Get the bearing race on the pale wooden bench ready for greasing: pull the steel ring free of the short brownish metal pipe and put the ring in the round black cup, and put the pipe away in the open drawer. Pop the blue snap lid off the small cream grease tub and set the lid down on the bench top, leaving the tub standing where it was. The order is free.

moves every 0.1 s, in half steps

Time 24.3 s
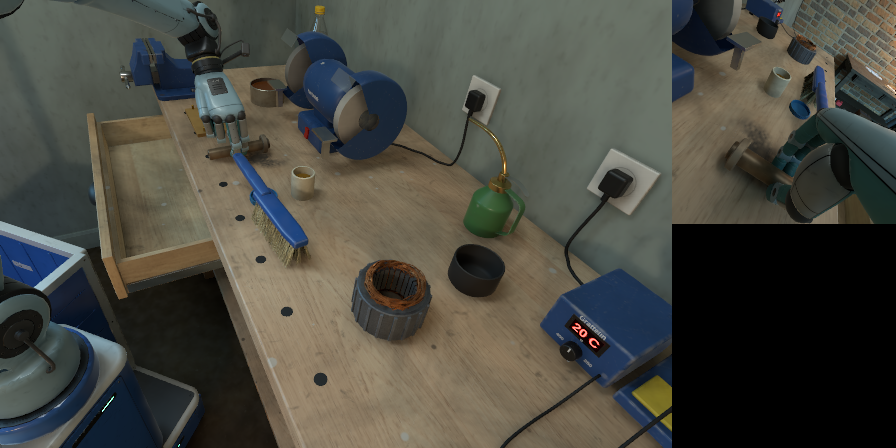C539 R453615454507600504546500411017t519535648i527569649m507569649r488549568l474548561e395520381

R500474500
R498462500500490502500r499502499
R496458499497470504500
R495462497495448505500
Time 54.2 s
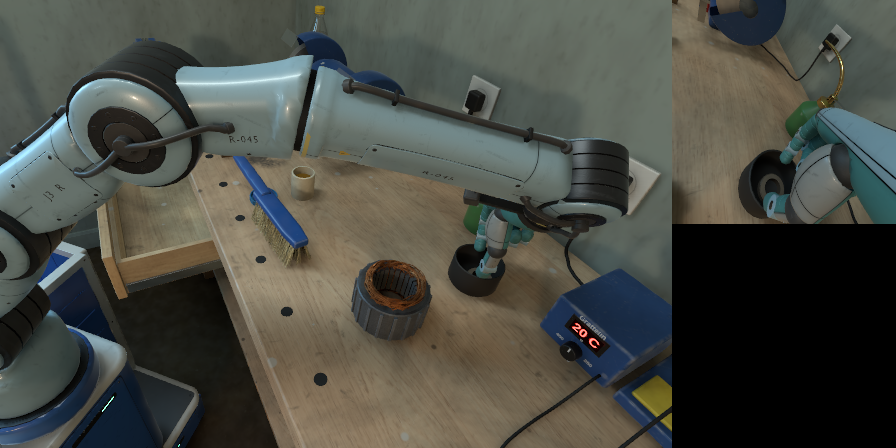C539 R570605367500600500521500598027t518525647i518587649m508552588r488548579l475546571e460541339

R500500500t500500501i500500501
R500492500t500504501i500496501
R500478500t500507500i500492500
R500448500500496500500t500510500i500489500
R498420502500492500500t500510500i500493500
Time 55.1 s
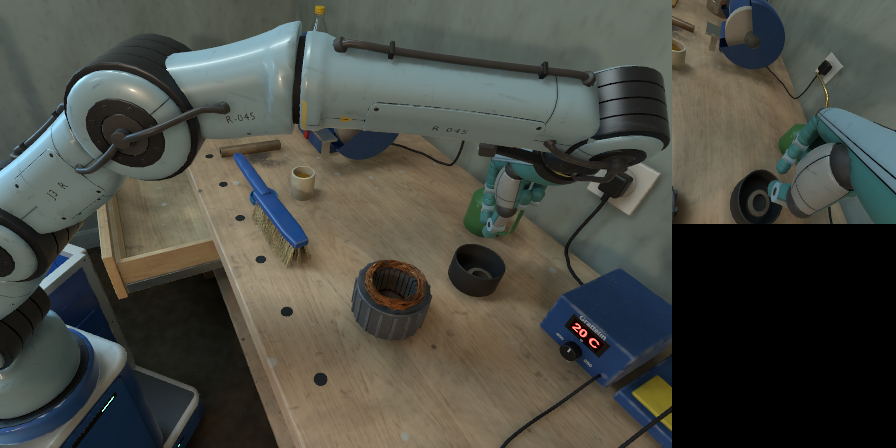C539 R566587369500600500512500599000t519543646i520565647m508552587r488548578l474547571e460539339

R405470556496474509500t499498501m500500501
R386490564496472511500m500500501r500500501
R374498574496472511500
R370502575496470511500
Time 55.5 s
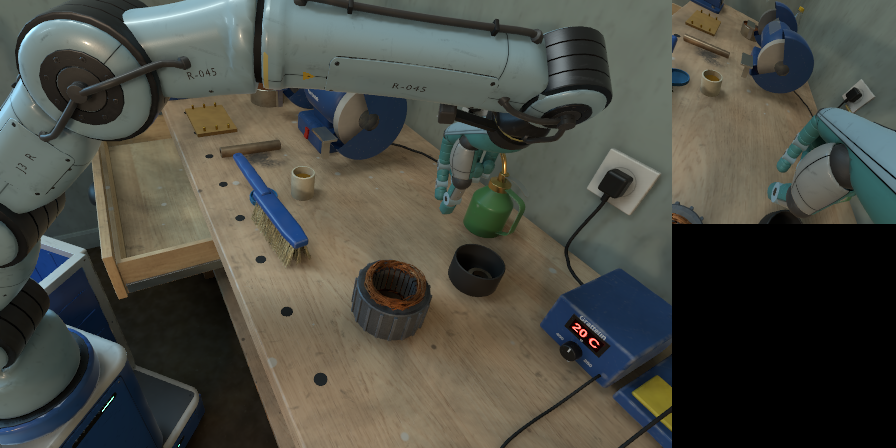C539 R548585379495600496497503600007t518538648i519572650m508552588r488548579l475546571e450532344

R370504577495470513500
R370504577495470513500
R370504577495472513500
R368506577496472511500
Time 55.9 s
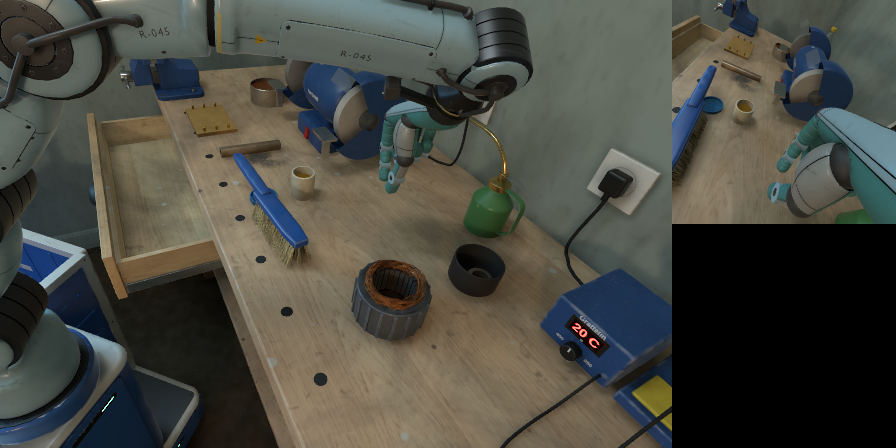C539 R527586391489599492480506598007t518538648i519572650m508552588r488548579l475546571e438525349

R368504577496472511500
R368506577495472513500
R369506579495472513500
R369506579495470513500e440472524
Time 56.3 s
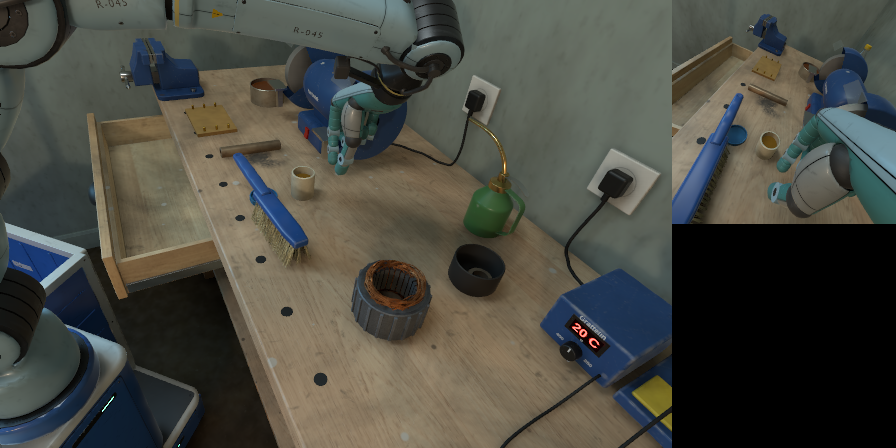C539 R506586403485598487465507593007t518538648i519572650m508552588r488548579l475546571e426521353

R369504579496470511500
R370506575496472511500
R381512571496474511500
R395522564496476511500
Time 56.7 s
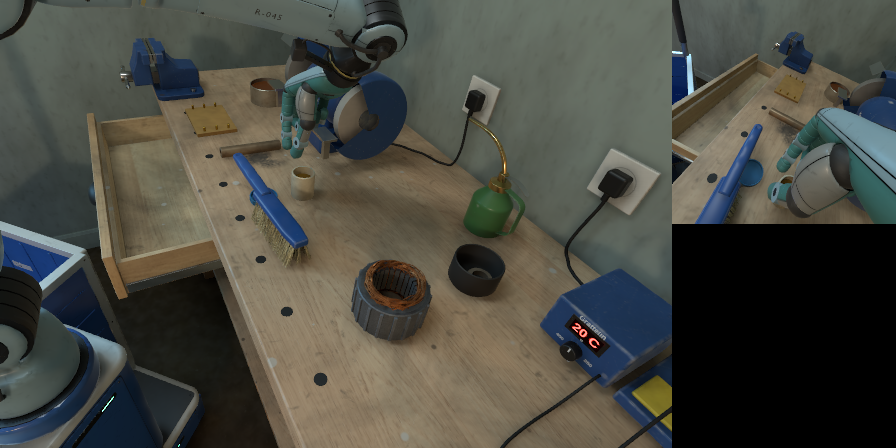C539 R485588414483597481450508586007t518538648i519572650m508552588r488548579l475546571e417517356

R420538551498482510500
R443552539499490506500
R464564527
R477572522
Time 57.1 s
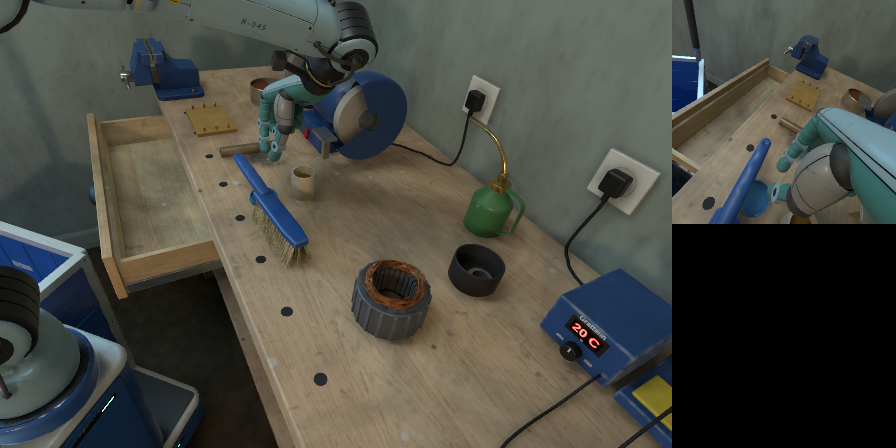C539 R476596420481596479445507583007t518538648i519572650m508552588r488548579l475546571e414517359

R484576517
R488574516
R492554511
hold
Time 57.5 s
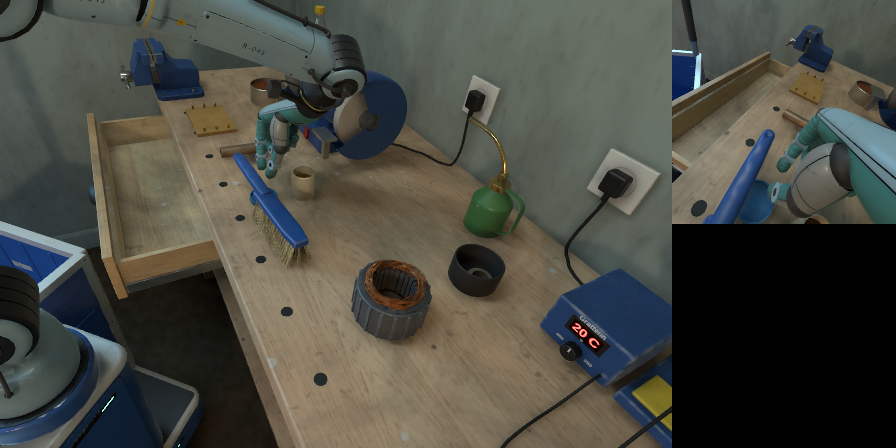C539 R474607423480596479445507583007t518538648i519572650m508552588r488548579l475546571e415518360

hold
hold
hold
R496514497
R495528495
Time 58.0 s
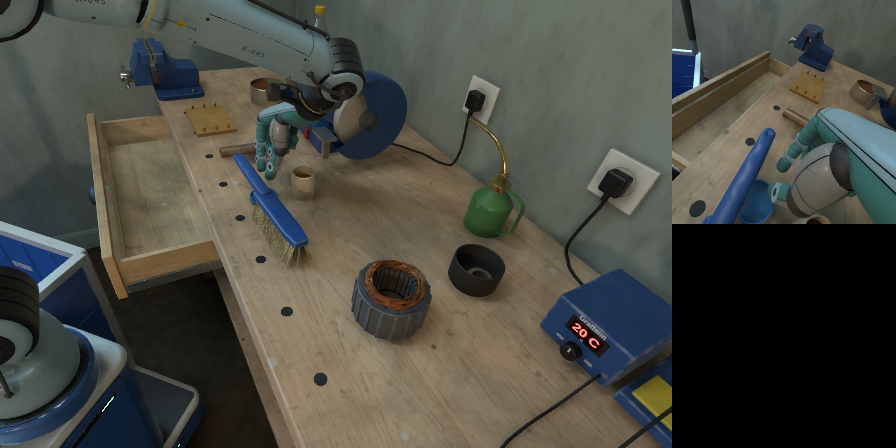C539 R474607423481596479445507583007t518538648i519572650m508552588r488548579l475546571e415518361

R493540492
R494542491
R493536492
R495528495
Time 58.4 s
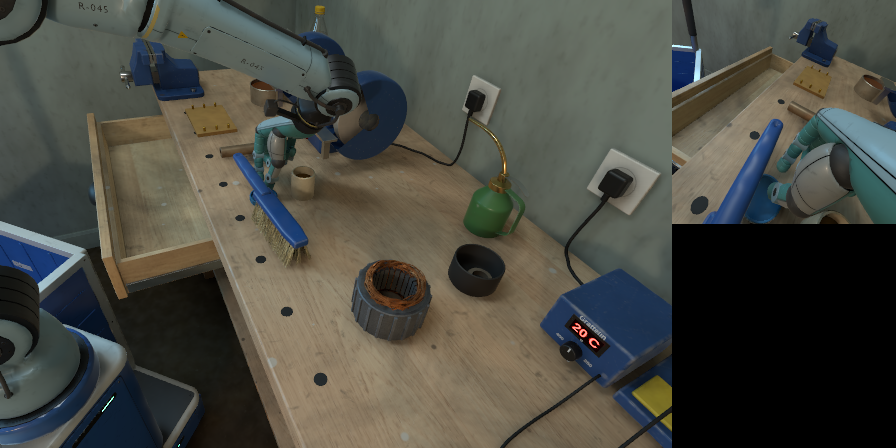C539 R473614421480596479445507583007t518538648i519572650m508552588r488548579l475546571e416519361

R496518497
hold
hold
Rt500503500i500497500
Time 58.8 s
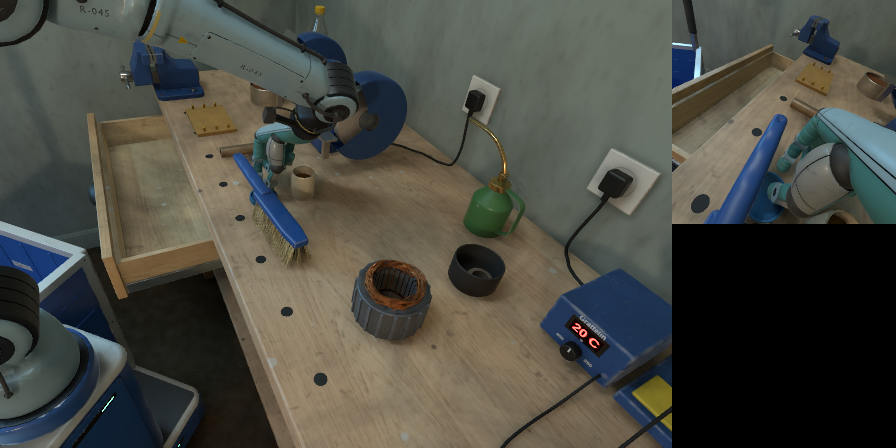C539 R473616421481596479445507583007t518538648i519572650m508552588r488548579l475546571e416519361

Rt500506500i500494500
Rt500506500i500494500
Rt500507500i501493500
Rt500507499i500498499
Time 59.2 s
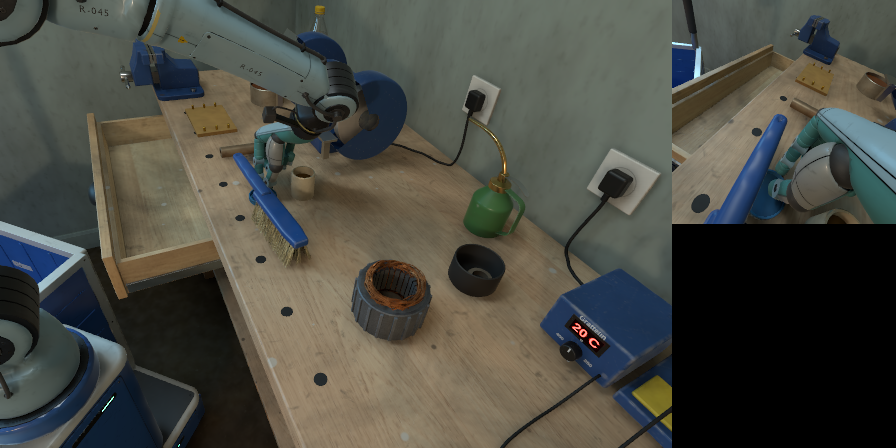C539 R473616421481596479445507583000t518542649i519567650m507552588r488548579l475546571e416519361

Rt500508499
R500504500t500503499i501495499
Rt500505498i502491498m500500498r500500498l500501498
Rt500509496i502487496m500500496r500500496l500500497
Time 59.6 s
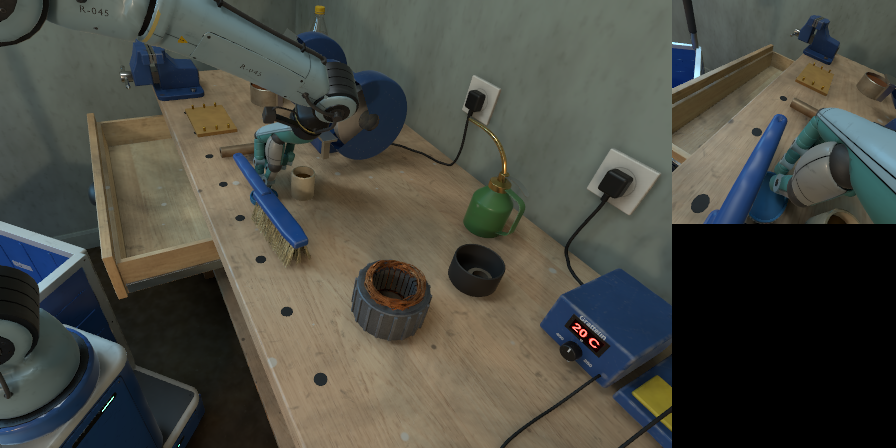C539 R473616421481596479445507583000t519547648i520563650m507552588r488548578l475546571e416519361

Rt500510496i502488496l501500497
Ri501490497m500500496r500500496l501500497
Rm500500496r500500497l501501497
Rm500500496r500500497l500500497
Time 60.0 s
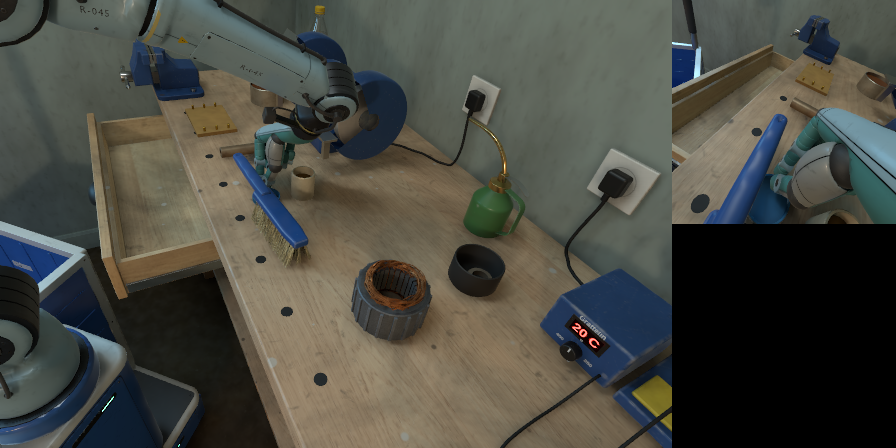C539 R473616421481596479445507583000t519548647i520562649m508552583r488548574l475547567e416519361

Rm500500496r500501497l500500497
hold
Rt501510497m500500497r500501497l500501497
Rm500500497r499501497
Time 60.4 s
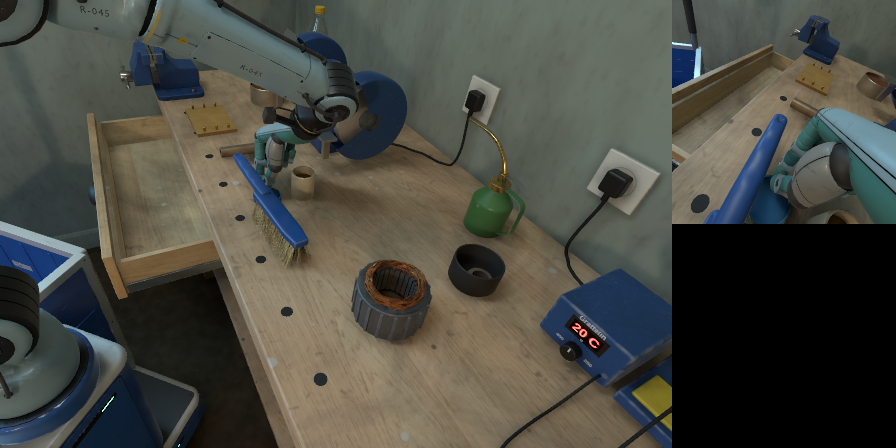C539 R473616421481596479445507583000t518548647i520561649m508552578r489549570l475547563e416519361

hold
Rm500501498r499501498l500501499
hold
hold
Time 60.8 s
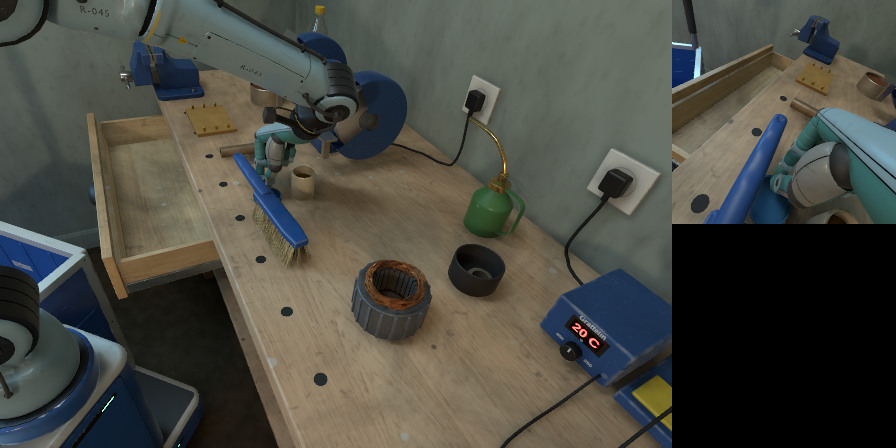C539 R473616421481596479445507583000t518548648i520561649m508553575r488550567l474548561e416519361

R498494502r500502499l500501499
R497486504
R497478505
R498476512500502500500t500504499i501495498l501500501
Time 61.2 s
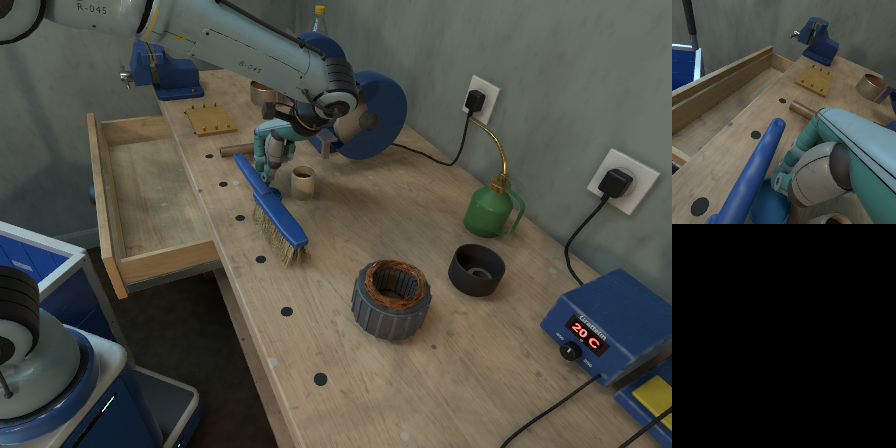C539 R472614422481596479445507583000t518550647i520561649m508553575r488551566l474550560e415519361

R495480523500510500500i501493498m500500502r500499502l501499502
R492484537500520500500t500506498i501492497
R491490545500526500500t501508497i502490496m500500501r500500501
R490494547500528500500t501509497i502489496m500500499r500501499l500501500
